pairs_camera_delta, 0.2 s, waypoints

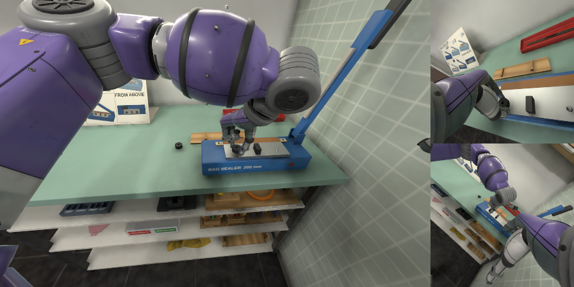R 217 31 82, 0 80 60, -26 -58 77, 96, tips 15 -12 123, 21 106 124, 4 106 125, -13 107 122. L 60 10 399, 0 80 61, 59 49 -64, 11, tips 15 -29 124, 15 -64 125, 7 -45 63, -10 -42 56. Base. Head 22 37. Camera 335, 0 -80 -61

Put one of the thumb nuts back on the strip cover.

R: position x=+0 y=+0 z=+0 thumb thumb_x=+0 thumb_y=+0 thumb_z=+0 | L: position x=+0 y=+0 z=+1 rotation rx=+0.0 ry=+4.6 rz=+3.5 grip=-11 thumb thumb_x=+1 thumb_y=-11 thumb_z=-3 index index_x=+2 index_y=+11 index_z=-3 middle middle_x=+0 middle_y=+0 middle_z=+0 ring ring_x=+0 ring_y=+0 ring_z=+0 | base forward=+0 left=+0 turn_left=+0.0
